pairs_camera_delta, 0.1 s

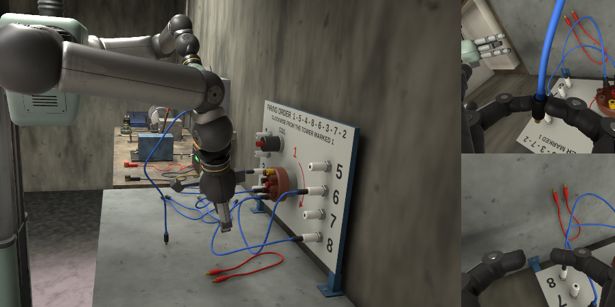R -21 146 866, 5 80 59, -24 -56 79, 24, tips 0 -22 129, 23 100 131, 0 20 130, -23 100 131. L -79 -129 1132, 24 90 -37, 22 32 92, 7, tips 0 15 128, 23 -78 145, 0 -10 130, -23 -78 145. Base. Camera 602, 6 -97 -23

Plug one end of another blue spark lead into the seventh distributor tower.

R: position x=+0 y=+0 z=+1 grip=+1 thumb thumb_x=+0 thumb_y=+0 thumb_z=+0 index index_x=+0 index_y=+3 index_z=-2 middle middle_x=+0 middle_y=+0 middle_z=+0 ring ring_x=+0 ring_y=+3 ring_z=-3 | L: position x=+17 y=+36 z=+41 rotation rx=-4.0 ry=-9.3 rz=-0.8 grip=-7 thumb thumb_x=+0 thumb_y=-18 thumb_z=-13 index index_x=+0 index_y=+0 index_z=+0 middle middle_x=+0 middle_y=+28 middle_z=-21 ring ring_x=+0 ring_y=+0 ring_z=+0 | base forward=+0 left=+0 turn_left=+0.0
